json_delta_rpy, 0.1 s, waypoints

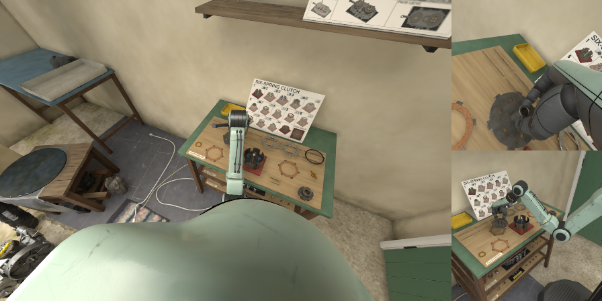R 592 226 134, 1 1 -100, 94 33 1, 8, tips 19 37 149, 21 75 150, 8 54 76, -14 52 67. Base. Camera 58 21 767, 53 25 -81, 43 -90 0

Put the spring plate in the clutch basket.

{"arm": {"position": {"x": -32.4, "y": -108.7, "z": 30.8}, "rotation": {"roll": -0.4, "pitch": 0.4, "yaw": -2.8}, "grip": 0.00, "thumb": {"thumb_x": 1.1, "thumb_y": 12.1, "thumb_z": -3.1}, "index": {"index_x": 1.8, "index_y": -11.8, "index_z": -3.7}, "middle": {"middle_x": 0.0, "middle_y": 0.1, "middle_z": 0.1}, "ring": {"ring_x": 0.0, "ring_y": 0.0, "ring_z": -0.1}}, "base": {"forward": 0.0, "left": 0.2, "turn_left": 0.0}}
